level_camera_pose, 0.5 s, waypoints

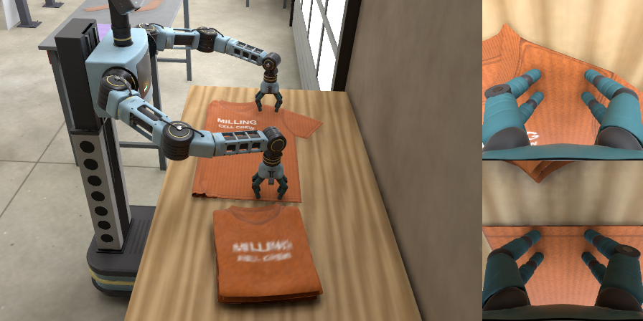R 124 1001 1159, 0 100 0, -100 0 4, 57, tips 18 -37 131, 19 36 131, -19 37 131, -19 -37 131. L 151 1002 1755, 0 100 0, 100 0 -4, 57, tips 18 37 131, 19 -37 131, -19 -37 131, -19 37 131. Base. Camera 1018, 2 60 80, 100 -3 0
R531750540500600500400500504057t500500500i500500500m500500500r500500500 L538750689500600500600500496057t500500500i500500500m500500500r500500500 B500500500

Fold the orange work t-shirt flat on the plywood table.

R531751540500600500400500504056t501501500r500501500 L538751689500600500600500496057i500500501
